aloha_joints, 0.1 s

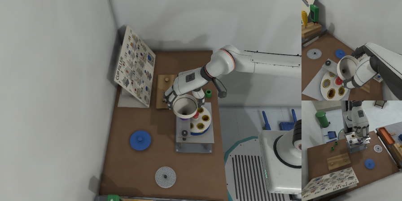R joints 19 -8 108 3 54 -42, 574 -99 289, 0 2 -100, 100 1 0, 105, tips 22 4 177, 34 131 179, 8 131 178, -14 60 80, -31 59 72. Torso joints 376. Base. Camera 596 445 1173, 13 -53 -84, -99 -8 -10
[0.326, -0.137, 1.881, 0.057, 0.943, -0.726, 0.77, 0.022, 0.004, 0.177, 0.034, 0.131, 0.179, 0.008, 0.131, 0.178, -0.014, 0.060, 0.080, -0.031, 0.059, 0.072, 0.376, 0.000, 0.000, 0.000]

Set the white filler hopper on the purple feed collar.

[0.325, -0.135, 1.888, 0.063, 0.931, -0.726, 0.66, 0.022, 0.018, 0.178, 0.033, 0.125, 0.179, 0.009, 0.123, 0.178, -0.014, 0.060, 0.079, -0.030, 0.059, 0.072, 0.376, 0.000, 0.000, 0.000]
